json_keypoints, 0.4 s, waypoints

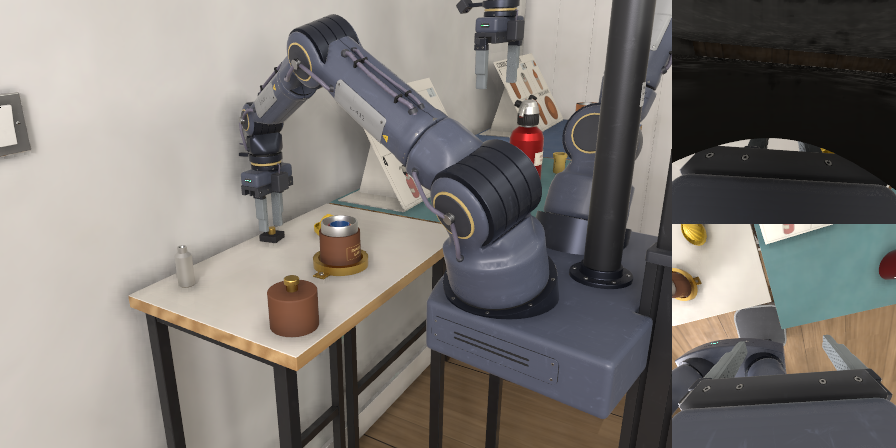R 298 -249 1134, 0 0 -100, 0 -100 0, 110. L 619 105 858, 0 0 -100, 14 -99 0, 34. Base. Camera -310 866 1277, 65 -68 -34, -73 -68 -4
{"right": {"points": [298.7, -249.4, 1254.4, 298.5, -184.3, 1134.5, 298.4, -314.3, 1134.4]}, "left": {"points": [618.8, 105.0, 978.0, 622.3, 78.6, 857.9, 614.8, 132.3, 858.1]}, "base": [0.0, 0.0, 0.000]}

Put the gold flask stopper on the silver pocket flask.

{"right": {"points": [298.8, -249.3, 1254.4, 298.7, -184.2, 1134.4, 298.6, -314.2, 1134.3]}, "left": {"points": [619.3, 105.4, 970.9, 622.9, 79.0, 850.8, 615.3, 132.6, 851.0]}}
